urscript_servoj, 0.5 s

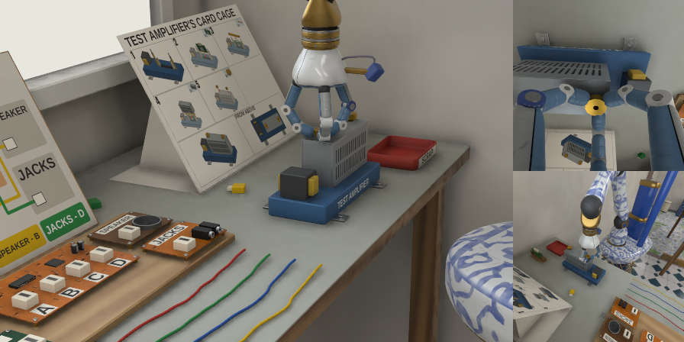R joints 22 18 48 106 -16 62 -49, 451 131 111, 1 -1 -100, 14 99 -1, 20, tips 0 -21 133, 14 7 132, -14 8 133. Torso joints 407. Camera -462 1105 503, 70 -64 -32, -68 -73 -2
servoj([0.3788, 0.3114, 0.8433, 1.8528, -0.2713, 1.0893, -0.8621])
rq_move(220)
set_thumb([0.000, -0.021, 0.133])
set_index([0.014, 0.007, 0.132])
set_middle([-0.014, 0.008, 0.133])
set_torso([0.407])

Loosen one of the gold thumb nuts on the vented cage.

servoj([0.5745, 0.3934, 1.1111, 1.8648, -0.3985, 1.1214, -1.9524])
rq_move(247)
set_thumb([0.000, -0.012, 0.128])
set_index([0.003, 0.003, 0.125])
set_middle([-0.005, 0.001, 0.126])
